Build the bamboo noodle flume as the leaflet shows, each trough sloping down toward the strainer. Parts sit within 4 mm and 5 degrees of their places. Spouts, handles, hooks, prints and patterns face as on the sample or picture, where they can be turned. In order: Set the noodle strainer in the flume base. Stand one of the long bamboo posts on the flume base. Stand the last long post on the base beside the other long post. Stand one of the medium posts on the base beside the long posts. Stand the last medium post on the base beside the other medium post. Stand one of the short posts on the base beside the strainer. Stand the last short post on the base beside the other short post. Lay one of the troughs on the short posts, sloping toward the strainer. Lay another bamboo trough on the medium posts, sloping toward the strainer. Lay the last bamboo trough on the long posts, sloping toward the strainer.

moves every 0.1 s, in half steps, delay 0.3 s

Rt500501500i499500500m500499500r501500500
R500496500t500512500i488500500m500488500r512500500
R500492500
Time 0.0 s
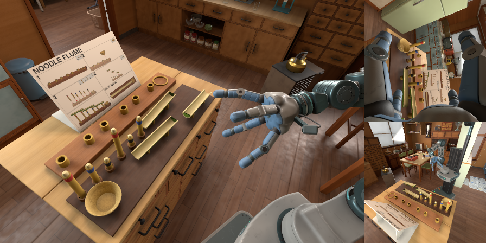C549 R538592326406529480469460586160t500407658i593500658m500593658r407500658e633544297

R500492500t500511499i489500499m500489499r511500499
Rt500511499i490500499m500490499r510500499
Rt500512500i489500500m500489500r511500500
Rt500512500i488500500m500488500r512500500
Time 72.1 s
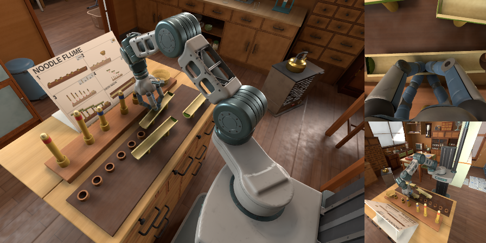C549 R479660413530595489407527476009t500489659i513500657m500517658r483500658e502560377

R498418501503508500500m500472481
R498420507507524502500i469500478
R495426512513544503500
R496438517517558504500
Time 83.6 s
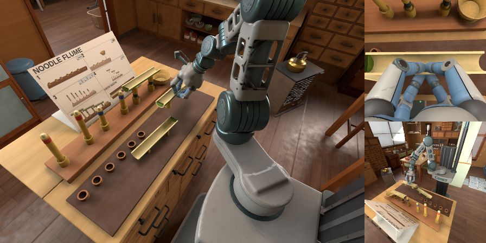C549 R504637413459589518590536526006t500488656i512500656m500513657r487500657e545528353

R402466472
R402470472
R401474471
R401478471
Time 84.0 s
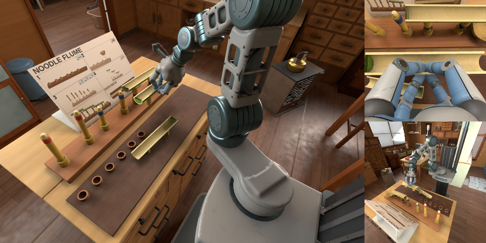C549 R484628407459589518590536526006t500488656i512500656m500513657r487500657e538527344

R401482471
R405486472
R412490474
R432502481
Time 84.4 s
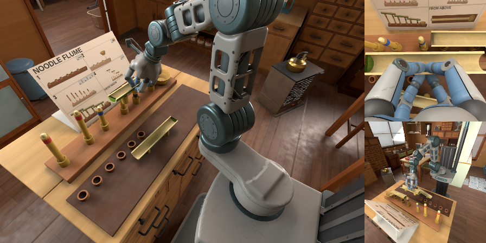C549 R462622400459589518590536526006t500488656i512500656m500513657r487500657e528528341

R459512487
R481510495
hold
hold
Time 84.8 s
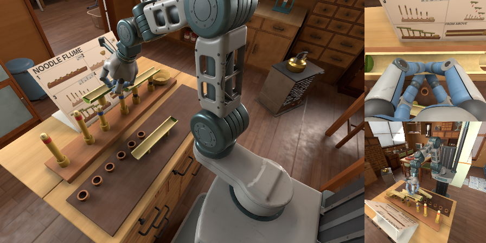C549 R444621395459589518590536526006t500488656i512500656m500513657r487500657e518529341

hold
hold
R500506497501500504500
R500512497502500509500
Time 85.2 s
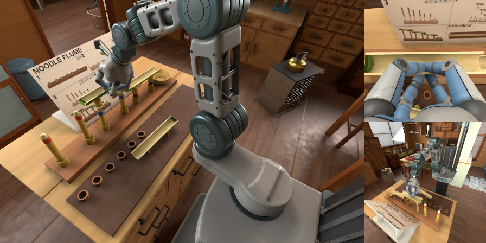C549 R441622394458589518589537526006t500488656i512500656m500513657r487500657e516530341

R499516498502500509500t500518489i471501479m499469478r530501479
R500516500501502507500
R500518500
R502520499
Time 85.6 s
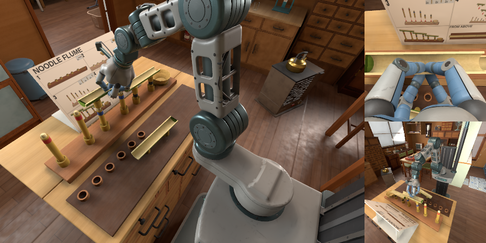C549 R441624394455587519588540526006t500488656i512500656m500513657r487500657e516530341

R500520500
R502520499
hold
R502510499
